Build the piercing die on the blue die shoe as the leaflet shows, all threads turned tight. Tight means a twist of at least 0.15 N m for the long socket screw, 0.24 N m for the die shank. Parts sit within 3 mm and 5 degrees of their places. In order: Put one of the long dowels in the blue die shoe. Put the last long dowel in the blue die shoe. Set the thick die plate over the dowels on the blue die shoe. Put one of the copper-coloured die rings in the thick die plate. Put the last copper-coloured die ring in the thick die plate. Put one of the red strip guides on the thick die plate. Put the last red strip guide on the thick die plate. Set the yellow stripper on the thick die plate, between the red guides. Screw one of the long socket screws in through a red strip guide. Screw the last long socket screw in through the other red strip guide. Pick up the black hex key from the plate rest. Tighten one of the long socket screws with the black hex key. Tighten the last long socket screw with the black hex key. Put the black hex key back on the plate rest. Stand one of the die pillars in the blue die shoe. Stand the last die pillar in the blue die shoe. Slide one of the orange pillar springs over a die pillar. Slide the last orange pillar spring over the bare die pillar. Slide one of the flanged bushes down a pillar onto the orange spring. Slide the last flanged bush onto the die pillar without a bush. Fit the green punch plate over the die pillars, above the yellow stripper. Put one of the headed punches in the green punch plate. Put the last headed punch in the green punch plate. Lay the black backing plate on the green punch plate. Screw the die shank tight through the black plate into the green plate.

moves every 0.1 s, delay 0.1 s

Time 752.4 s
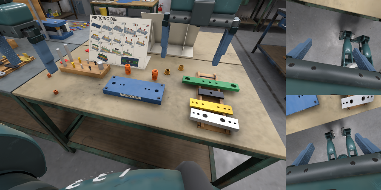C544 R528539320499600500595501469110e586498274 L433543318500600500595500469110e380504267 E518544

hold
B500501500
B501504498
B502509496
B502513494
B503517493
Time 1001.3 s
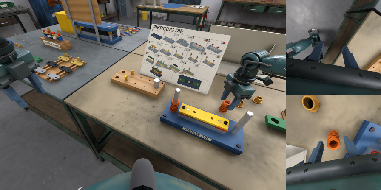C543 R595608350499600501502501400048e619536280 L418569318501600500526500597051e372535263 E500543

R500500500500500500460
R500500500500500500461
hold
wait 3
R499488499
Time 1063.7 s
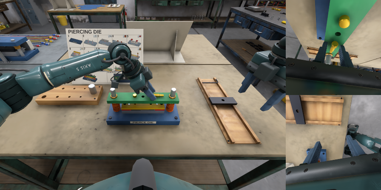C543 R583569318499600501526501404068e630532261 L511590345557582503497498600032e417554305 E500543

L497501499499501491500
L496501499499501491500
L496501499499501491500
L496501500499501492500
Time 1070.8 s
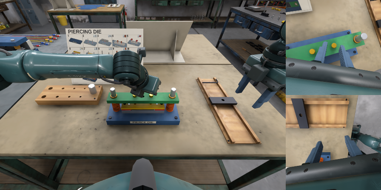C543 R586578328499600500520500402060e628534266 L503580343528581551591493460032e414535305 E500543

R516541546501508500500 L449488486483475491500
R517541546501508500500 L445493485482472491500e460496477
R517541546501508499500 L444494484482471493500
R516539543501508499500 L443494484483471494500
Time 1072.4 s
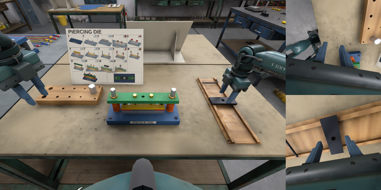C543 R598607360499600501499501400060e614544287 L418569318500600500526500597032e372534263 E500543

L496500499499498501500
hold
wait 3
R499499501
hold
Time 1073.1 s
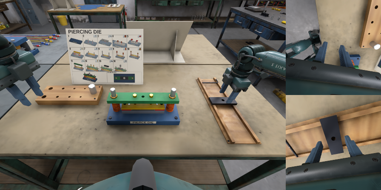C543 R598607360499600501499501400060e614544287 L418569318499600500526500597032e372534263 E500543

hold
hold
R500509499500500501500
R500518499500499501500
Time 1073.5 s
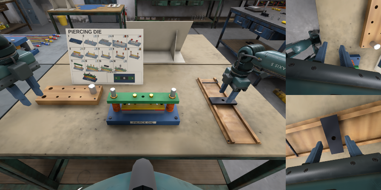C543 R598608361499600501499501400060e614544287 L418569318499600500526500597032e372534263 E500543

R501521499
R500518500
R500511500
hold
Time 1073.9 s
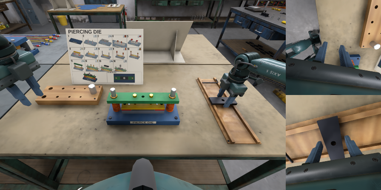C543 R598615360499600501500501400060e613548287 L418569318499600500526500597032e372534263 E500543

hold
hold
R500500500500500500460
R500500500500500500460
R500500500500500500460
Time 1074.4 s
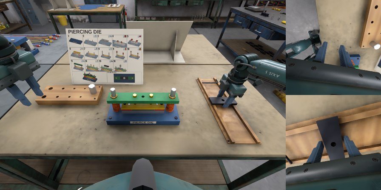C543 R598615360499600501500501400047e613548287 L418569318499600500526500597032e372534263 E500543

R500500500500500500460
R500500500500500500490
R500500500500500500490
R500500500500500500490
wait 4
R499490500
R495478499e503488498
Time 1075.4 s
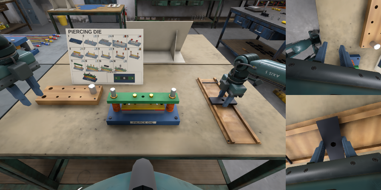C543 R597613360499600501500501400044e613547287 L418569318499600500526500597032e372533262 E500543

R482465498e503482498
R469458495
R456456495
R449459493
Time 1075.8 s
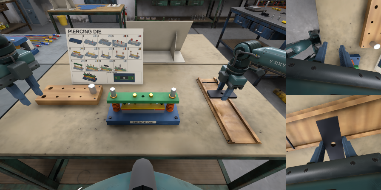C543 R586599359499600501500501400044e613540287 L418569318499600500526500597032e372533263 E500543

R445462492
R444464492
R442466492
R441470491
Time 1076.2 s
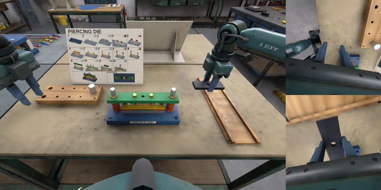C543 R563584355499600501500501400044e607534293 L418569318499600500526500597032e372533263 E500543

R438476491
R438482491e468486519
R437488490
R436493490
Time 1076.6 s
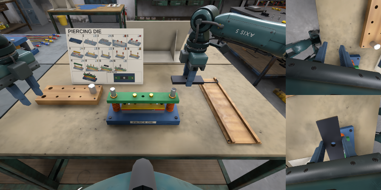C543 R537576351499600500500500400044e593529301 L418569318499600500526500597032e372533263 E500543

R435501490 L500499500
R436508490
R443515491
R452519492
